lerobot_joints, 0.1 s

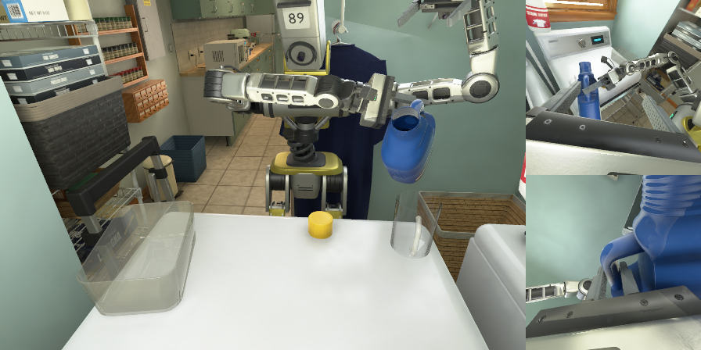R joints 111 3 -96 84 -30 12 16, 411 265 1242, 5 98 -20, 56 -20 -81, 24. L joints 109 67 -20 103 -60 107 18, 272 285 1420, 62 -63 -47, -71 -70 0, 110. Torso joints 430. Camera 1144 30 1453, -87 -16 -46, -15 99 -5
{"right_j1.pos": 111.2, "right_j2.pos": 3.2, "right_j3.pos": -95.9, "right_j4.pos": 84.2, "right_j5.pos": -30.2, "right_j6.pos": 12.1, "right_j7.pos": 16.3, "right_grip.pos": 22, "left_j1.pos": 108.6, "left_j2.pos": 66.7, "left_j3.pos": -19.5, "left_j4.pos": 102.6, "left_j5.pos": -60.1, "left_j6.pos": 106.9, "left_j7.pos": 18.1, "left_grip.pos": 100, "t1.pos": 429.7}

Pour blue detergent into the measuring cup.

{"right_j1.pos": 105.1, "right_j2.pos": -2.2, "right_j3.pos": -92.6, "right_j4.pos": 77.5, "right_j5.pos": -28.9, "right_j6.pos": 14.3, "right_j7.pos": 15.3, "right_grip.pos": 0, "left_j1.pos": 108.7, "left_j2.pos": 66.7, "left_j3.pos": -19.5, "left_j4.pos": 102.7, "left_j5.pos": -60.0, "left_j6.pos": 106.8, "left_j7.pos": 18.3, "left_grip.pos": 100, "t1.pos": 430.1}
